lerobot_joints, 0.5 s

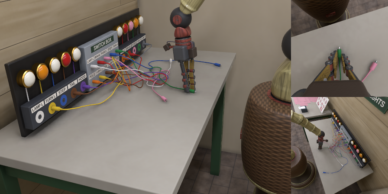R joints 2 -2 37 110 2 42 -169, 425 -10 822, -12 3 -99, 25 97 -1, 13. Torso joints 97. Base. Camera 127 1161 1331, 35 -84 -42, -93 -37 -4
{"j1.pos": 2.4, "j2.pos": -2.1, "j3.pos": 36.7, "j4.pos": 110.1, "j5.pos": 1.9, "j6.pos": 42.3, "j7.pos": -169.4, "grip.pos": 10, "t1.pos": 96.7, "forward.pos": 0.0, "left.pos": 0.0, "turn_left.pos": 0.0}

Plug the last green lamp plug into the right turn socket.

{"j1.pos": 3.6, "j2.pos": -3.3, "j3.pos": 34.8, "j4.pos": 109.8, "j5.pos": 2.5, "j6.pos": 45.9, "j7.pos": -168.5, "grip.pos": 5, "t1.pos": 96.7, "forward.pos": -0.1, "left.pos": 0.0, "turn_left.pos": 0.0}
